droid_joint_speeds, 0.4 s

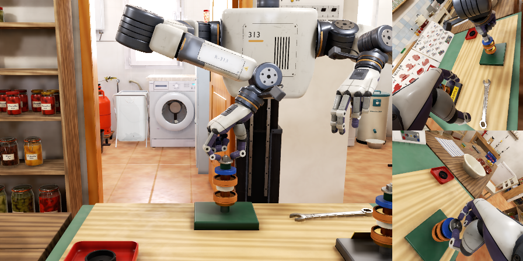R joints 94 23 -113 117 74 -105 165, 438 -134 159, 0 0 -100, 35 -94 0, 11, tips 17 28 106, 17 66 108, 7 43 71, -10 41 62, -22 40 56. L joints 57 65 -56 140 65 -70 31, 404 157 243, 0 0 -100, -76 65 0, 77, tips 15 -1 124, 24 -93 126, 6 -93 126, -10 -41 66, -21 -39 59. Torso joints 731. Base. Camera 1378 -158 423, -98 -5 -20, -5 100 0

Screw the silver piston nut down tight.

[0.29, 0.37, -0.42, 0.56, -1.00, 0.78, -1.34, 0.88, 0.000, 0.000, 0.000, 0.000, 0.000, 0.000, -0.003, 0.000, 0.002, 0.000, -0.001, 0.007, 0.001, -0.002, 0.003, 0.00, 0.00, 0.00, 0.00, 0.00, 0.00, 0.00, 0.20, 0.000, 0.000, 0.000, 0.000, 0.000, 0.000, 0.000, 0.000, 0.000, 0.000, 0.000, 0.000, 0.000, 0.000, 0.000, 0.000, 0.000, 0.000, 0.000]
